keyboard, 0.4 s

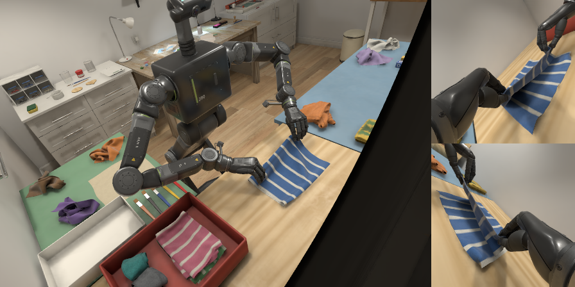R 51 765 677, 52 85 -8, 84 -53 -13, 0, tips 13 41 125, 20 51 126, 4 49 126, -13 47 122, -27 49 109. L 227 738 846, 5 85 -53, -8 53 84, 0, tips 13 -41 125, 19 -52 126, 4 -50 126, -12 -47 122, -27 -49 109. Base. Camera 1619, -11 64 76, 99 17 0

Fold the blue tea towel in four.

R> a3 f4 w3 L> a2 f6 w2
